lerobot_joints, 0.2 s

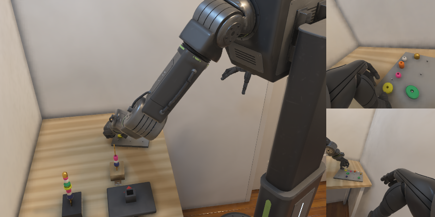R joints -46 14 4 131 60 -38 -32, 280 -142 206, 19 47 -86, 91 25 34, 81, tips 13 -10 103, 18 89 104, 3 90 105, -11 90 102, -24 88 86. L joints 13 36 -43 68 12 -20 72, 499 272 26, 13 -35 -93, -93 -36 0, 21, tips 13 -16 91, 14 -63 92, 5 -37 63, -8 -34 56, -18 -33 50. Torso joints 903. Base. Camera -451 785 882, 65 -51 -57, -62 -78 -1
{"right_j1.pos": -46.1, "right_j2.pos": 13.7, "right_j3.pos": 4.0, "right_j4.pos": 130.9, "right_j5.pos": 60.5, "right_j6.pos": -37.6, "right_j7.pos": -31.8, "right_grip.pos": 100, "right_thumb_x.pos": 12.6, "right_thumb_y.pos": -10.4, "right_thumb_z.pos": 103.3, "right_index_x.pos": 17.7, "right_index_y.pos": 89.0, "right_index_z.pos": 104.3, "right_middle_x.pos": 3.3, "right_middle_y.pos": 89.6, "right_middle_z.pos": 105.3, "right_ring_x.pos": -10.5, "right_ring_y.pos": 89.9, "right_ring_z.pos": 102.2, "right_little_x.pos": -23.6, "right_little_y.pos": 87.9, "right_little_z.pos": 85.7, "left_j1.pos": 12.8, "left_j2.pos": 35.8, "left_j3.pos": -43.2, "left_j4.pos": 67.8, "left_j5.pos": 12.5, "left_j6.pos": -20.4, "left_j7.pos": 72.2, "left_grip.pos": 26, "left_thumb_x.pos": 13.4, "left_thumb_y.pos": -16.4, "left_thumb_z.pos": 90.5, "left_index_x.pos": 13.7, "left_index_y.pos": -62.7, "left_index_z.pos": 91.8, "left_middle_x.pos": 4.9, "left_middle_y.pos": -36.6, "left_middle_z.pos": 62.5, "left_ring_x.pos": -7.9, "left_ring_y.pos": -33.9, "left_ring_z.pos": 55.6, "left_little_x.pos": -17.9, "left_little_y.pos": -33.1, "left_little_z.pos": 50.2, "t1.pos": 902.6, "forward.pos": 0.0, "left.pos": 0.0, "turn_left.pos": 0.0}

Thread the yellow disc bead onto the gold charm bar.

{"right_j1.pos": -46.1, "right_j2.pos": 13.7, "right_j3.pos": 4.0, "right_j4.pos": 130.9, "right_j5.pos": 60.4, "right_j6.pos": -37.7, "right_j7.pos": -31.7, "right_grip.pos": 100, "right_thumb_x.pos": 12.5, "right_thumb_y.pos": -10.3, "right_thumb_z.pos": 103.3, "right_index_x.pos": 17.8, "right_index_y.pos": 89.0, "right_index_z.pos": 104.3, "right_middle_x.pos": 3.3, "right_middle_y.pos": 89.6, "right_middle_z.pos": 105.3, "right_ring_x.pos": -10.6, "right_ring_y.pos": 89.9, "right_ring_z.pos": 102.2, "right_little_x.pos": -23.6, "right_little_y.pos": 87.9, "right_little_z.pos": 85.8, "left_j1.pos": 13.9, "left_j2.pos": 31.8, "left_j3.pos": -43.1, "left_j4.pos": 62.3, "left_j5.pos": 10.6, "left_j6.pos": -18.2, "left_j7.pos": 71.6, "left_grip.pos": 26, "left_thumb_x.pos": 14.1, "left_thumb_y.pos": -16.5, "left_thumb_z.pos": 90.2, "left_index_x.pos": 13.7, "left_index_y.pos": -62.8, "left_index_z.pos": 91.9, "left_middle_x.pos": 5.7, "left_middle_y.pos": -36.6, "left_middle_z.pos": 61.7, "left_ring_x.pos": -7.9, "left_ring_y.pos": -33.9, "left_ring_z.pos": 55.7, "left_little_x.pos": -17.8, "left_little_y.pos": -33.1, "left_little_z.pos": 50.2, "t1.pos": 902.6, "forward.pos": -0.2, "left.pos": 0.0, "turn_left.pos": 0.0}
